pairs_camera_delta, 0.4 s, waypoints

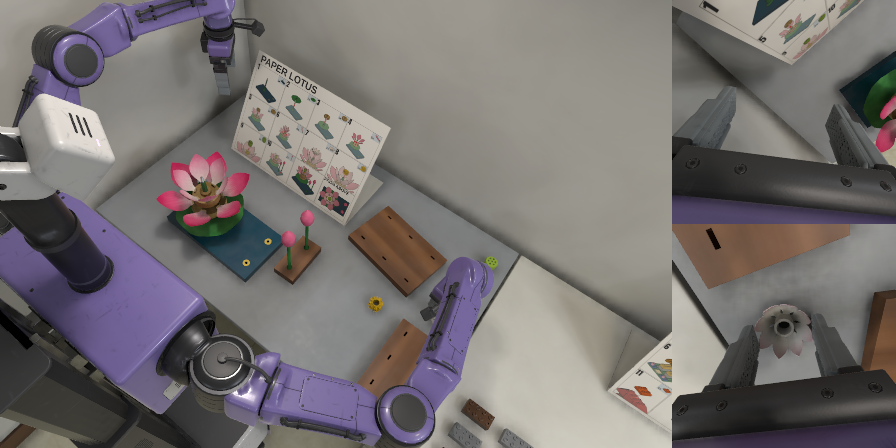R 258 220 1124, -6 52 85, -70 -63 34, 56. L -276 -375 1181, -7 53 85, 0 85 -53, 94. Base. Camera 1085, 7 -52 -85

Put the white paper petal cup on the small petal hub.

R: position x=-16 y=-44 z=-52 rotation rx=+0.1 ry=-0.5 rz=-0.8 grip=-1 | L: position x=+0 y=+0 z=+0 | base forward=+0 left=+0 turn_left=+0.0
